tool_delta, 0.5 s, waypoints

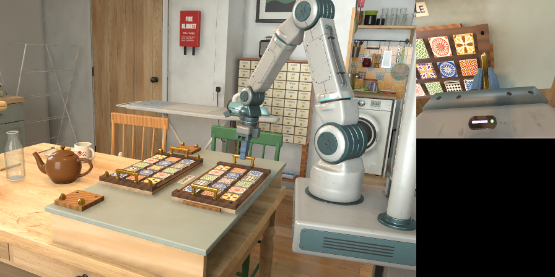R 147 378 1335, -7 100 4, 41 -1 91, 11. Base. Camera 556, 1 23 97, 100 -4 0

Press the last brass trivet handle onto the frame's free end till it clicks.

R500500506500500500489 B500500500
